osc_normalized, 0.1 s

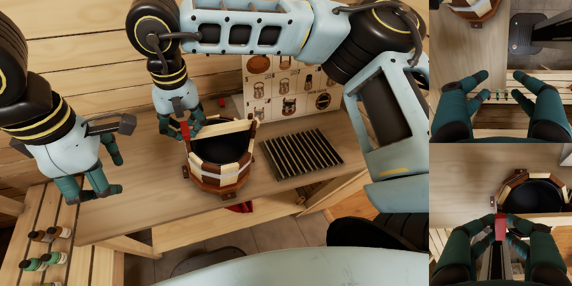R 406 -24 1038, 0 -4 -100, 0 -100 4, 12, tips 19 -14 130, 19 14 130, -19 14 130, -19 -15 130. L 307 129 1071, 0 0 -100, -100 0 0, 39, tips 18 28 131, 19 -27 131, -19 -28 131, -19 27 131. Base. Head -15 54. Camera 124 -19 1363, 56 -15 -81, -26 -96 0

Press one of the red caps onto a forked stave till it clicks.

[0.000, 0.000, -0.003, 0.000, 0.000, 0.000, 1.00, 0.000, 0.000, 0.000, 0.000, 0.000, 0.000, 0.000, 0.000, 0.000, 0.000, 0.000, 0.000, 0.000, 0.000, 0.000, 0.000, 0.000, 0.000, 0.30, 0.000, 0.000, 0.000, 0.000, 0.000, 0.000, 0.000, 0.000, 0.000, 0.000, 0.000, 0.000, 0.000, 0.000, 0.000, 0.000, 0.000]
